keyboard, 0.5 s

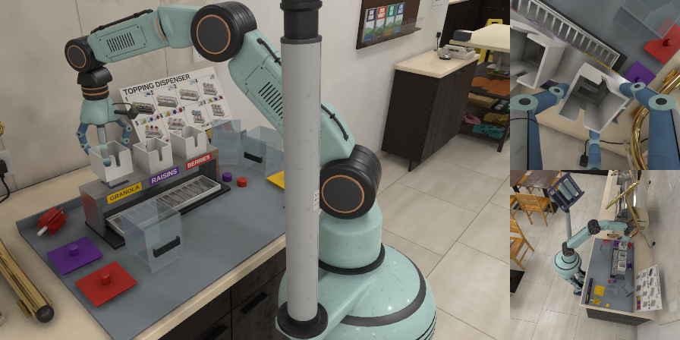R -373 471 934, 0 100 1, -68 1 -73, 82, tips 0 -49 146, 43 24 146, -43 24 147. Base. Camera 698, 1 49 87, 100 -1 0

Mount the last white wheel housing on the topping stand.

> f12 x15
